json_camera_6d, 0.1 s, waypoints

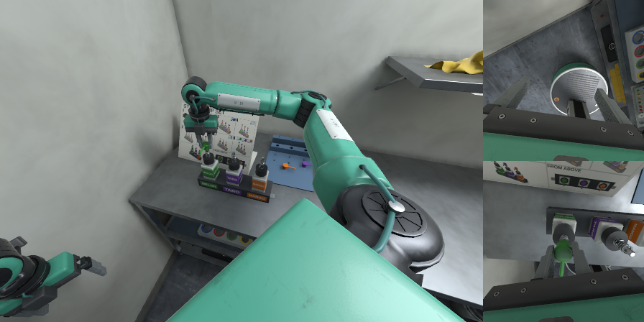R -141 -64 640, 0 71 70, 100 2 -2, 28. L -424 323 407, 0 72 70, 77 -44 46, 110. Base. Head -40 44. Camera 635, 0 -72 -70
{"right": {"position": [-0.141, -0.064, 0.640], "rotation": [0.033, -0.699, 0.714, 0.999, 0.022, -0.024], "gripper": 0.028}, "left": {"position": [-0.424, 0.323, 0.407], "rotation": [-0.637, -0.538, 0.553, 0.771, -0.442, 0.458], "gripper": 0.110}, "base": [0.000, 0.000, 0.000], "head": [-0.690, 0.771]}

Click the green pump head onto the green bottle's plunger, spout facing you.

{"right": {"position": [-0.141, -0.064, 0.640], "rotation": [0.024, -0.699, 0.714, 1.000, 0.018, -0.016], "gripper": 0.045}, "left": {"position": [-0.423, 0.323, 0.407], "rotation": [-0.637, -0.539, 0.551, 0.771, -0.442, 0.458], "gripper": 0.110}, "base": [0.001, 0.000, 0.001], "head": [-0.686, 0.772]}
